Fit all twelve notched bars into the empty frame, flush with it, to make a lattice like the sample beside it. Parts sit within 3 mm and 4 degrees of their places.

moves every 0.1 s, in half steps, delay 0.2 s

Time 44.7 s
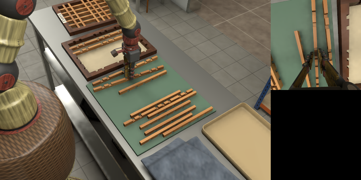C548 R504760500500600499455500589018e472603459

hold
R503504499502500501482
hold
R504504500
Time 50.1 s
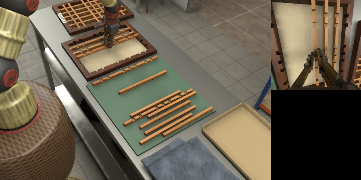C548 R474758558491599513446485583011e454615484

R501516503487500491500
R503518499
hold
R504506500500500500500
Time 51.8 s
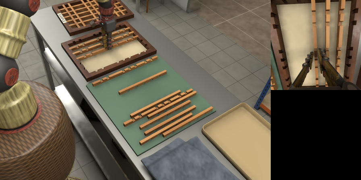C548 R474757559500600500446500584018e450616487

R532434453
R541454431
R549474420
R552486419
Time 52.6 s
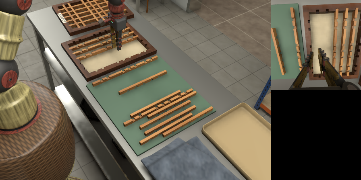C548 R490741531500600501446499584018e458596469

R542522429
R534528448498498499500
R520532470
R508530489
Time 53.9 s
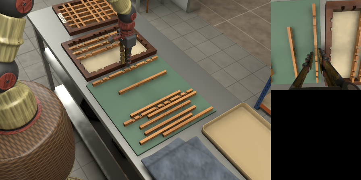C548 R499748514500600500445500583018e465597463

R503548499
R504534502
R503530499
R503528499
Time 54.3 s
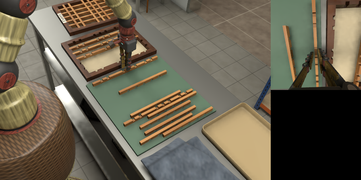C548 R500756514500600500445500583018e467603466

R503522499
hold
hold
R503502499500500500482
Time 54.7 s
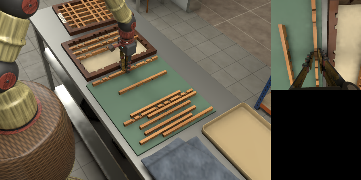C548 R500760514500600500445500583018e468606467

hold
hold
R504504500
hold
hold
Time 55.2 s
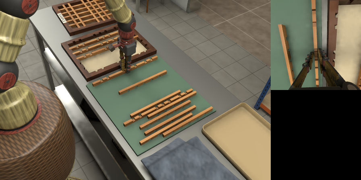C548 R499760514500600500445500583016e468606467

hold
hold
hold
hold
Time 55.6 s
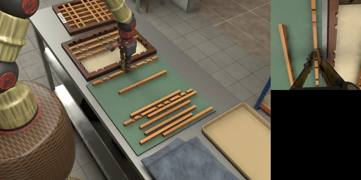C548 R500760514500600500445500583011e468606467

R503482499
R501458503501500503500
R498430512
R490416527503500504500
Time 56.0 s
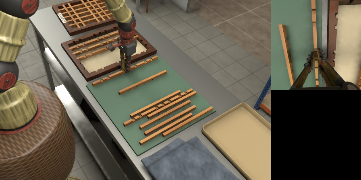C548 R500757514501600500445500583011e467602465

R479426552506500506500
R467450575511502508500
R459478589513500509500
R458496593515500510500
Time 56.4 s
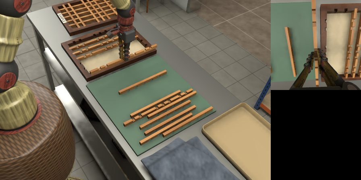C548 R495741522498600504445495584011e461594464

R458516593515500510500
R460530588514500507500
R469550567511500506500
R479560543507500504500
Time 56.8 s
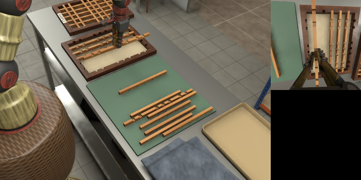C548 R485741544491599514446483583011e458599471

R491556520
R501540507
R503522499
hold
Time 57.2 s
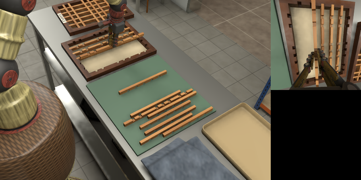C548 R481751550489598517447480582011e459607476

hold
hold
hold
hold
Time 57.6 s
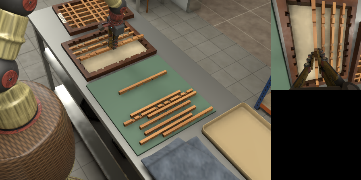C548 R481752550490598517447480582011e459607476

hold
R501516498
R499524497
R501526498503500499500
R504516500
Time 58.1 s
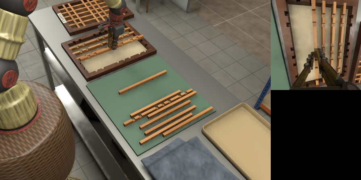C548 R481755550489598517447480582011e459609477

R500510496500500500500
R498506495
R499506497499500502500
R501508498498500504500
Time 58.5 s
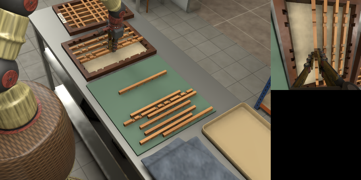C548 R480756549490598518447479582011e459610477

R505510496
R506508494497500501500
R504510497489500494500
R498510504481500490500
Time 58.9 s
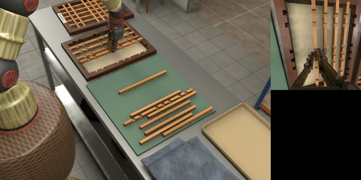C548 R481757548489598517447480582011e459610477

R497514505476500485500
R500516504478500486500
R501516503487500491500
R503516499
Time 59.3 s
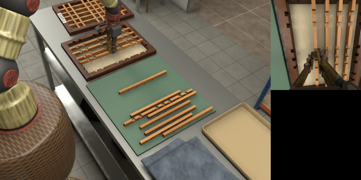C548 R480759549498600502446497584011e455614483

hold
R503506499
hold
hold
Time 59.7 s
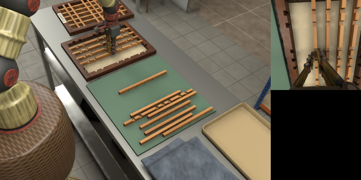C548 R480761549500600500446500584011e455615484

R503504499500500500510
R504504500500500500507
hold
hold
R503504499
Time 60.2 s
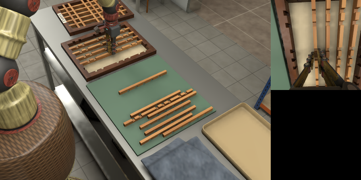C548 R480761549500600500446500584012e454615484

hold
R503492499
R503470499
R506444489
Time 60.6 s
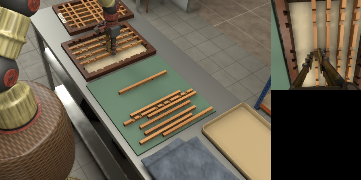C548 R480761549500600500446500584018e454614484

R511424472
R516424445
R519442417
R522466403
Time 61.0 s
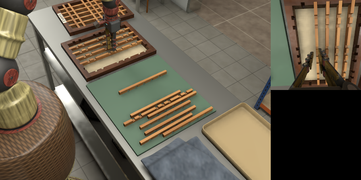C548 R481747545501600501446500584018e453601476

R523482397
R524494395
R525502393
R525504393
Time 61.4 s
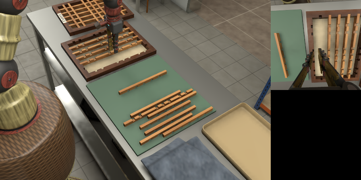C548 R485740524500600501446499584018e455590463

R524504391497498501500
R524504391
R523504392
R525504393
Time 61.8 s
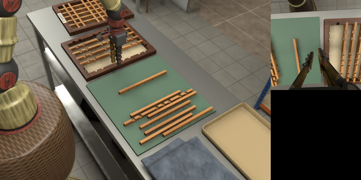C548 R490739497500600501445499583018e459584452

R525504393
R525504393
R526504391
R526504391
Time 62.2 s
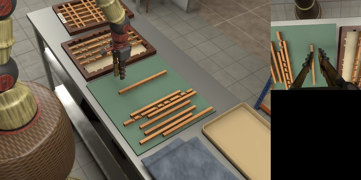C548 R494739474500600501445499583018e463580439

R524506391
R523510392
R525516393
R525522402
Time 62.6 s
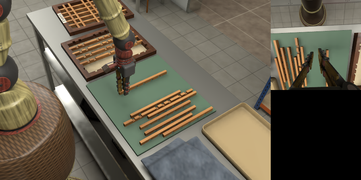C548 R498740453500600501445499584018e467578427

R523530415
R517534439
R511536470
R507528490
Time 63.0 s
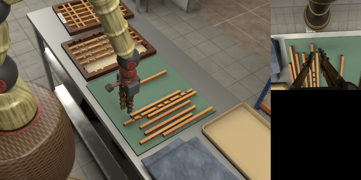C548 R502745432499600502445498584018e473581417

R505516498
hold
hold
hold
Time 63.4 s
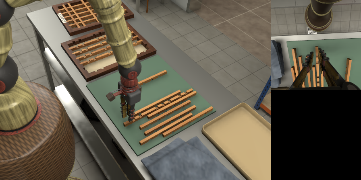C548 R503748431500600501445499583018e475583418

hold
hold
hold
hold
R500526504
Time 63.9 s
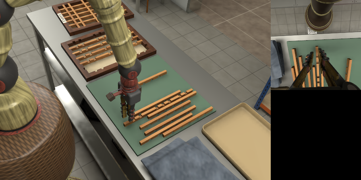C548 R503748431500600500445500584018e475583418

R496546507
R497548505
R504536502
R503530499
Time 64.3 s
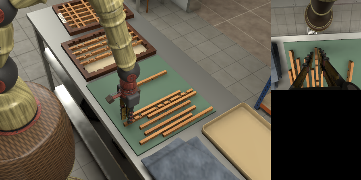C548 R502755432500600500445500584018e479588420

R504528497
R503520499
hold
hold
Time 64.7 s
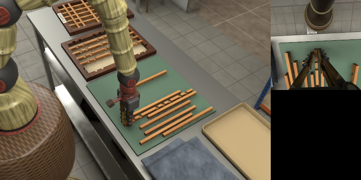C548 R502760432500600500445500584018e482593421

R504504497500500500482
R505504498
hold
hold
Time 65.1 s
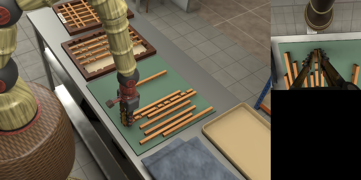C548 R502760432500600500445500584018e482593421

hold
hold
hold
hold
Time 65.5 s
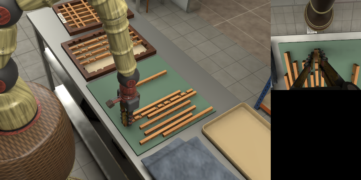C548 R502760432500600500445500584012e482593421

hold
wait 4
R504502497
hold
hold
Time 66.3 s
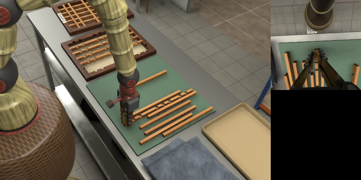C548 R502760432500600500445500584011e482592421

hold
R504484500
R500464504
R482458529
R462466555499502502500
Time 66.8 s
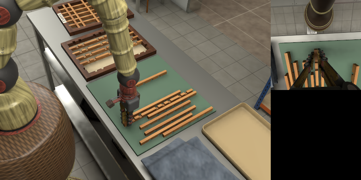C548 R502756432500600500445500584011e479589420

R447478574499504502500
R441492582502506501500
R439500585502508501500
R437502584504508502500
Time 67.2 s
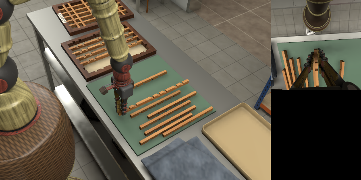C548 R491750446501600499447501585011e469583430

R438504583504506502500
R438506583504506502500
R440510584503506504500
R443514583503506504500
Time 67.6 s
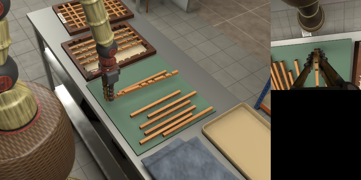C548 R478750462501600499451501587011e459583442

R454528566
R469538545
R486540522
R499534506
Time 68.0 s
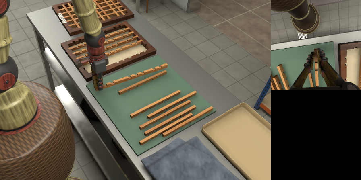C548 R467754477500600499454501589011e454587453

R504524500
R505514498500500500510
R504508497500500500507
R503506499
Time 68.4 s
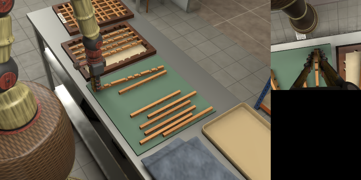C548 R465759479500600500454500589011e455591455

R504504500500500500500
hold
hold
hold
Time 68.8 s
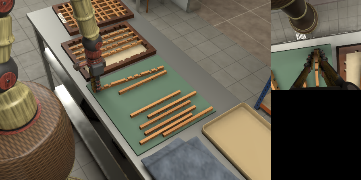C548 R465760479500600500454500589015e455591456

hold
R503484499
R506462501
R521440507
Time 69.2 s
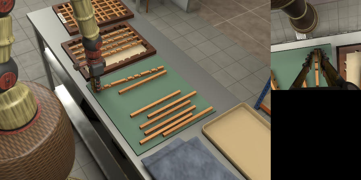C548 R465758479500600500454500589018e454590455

R537432515
R562444528
R581464539
R592484544
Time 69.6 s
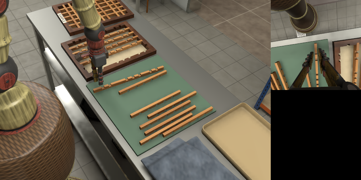C548 R472745482500600500454500589018e453581448

R594496545
R592506544
R590510543
R578518537
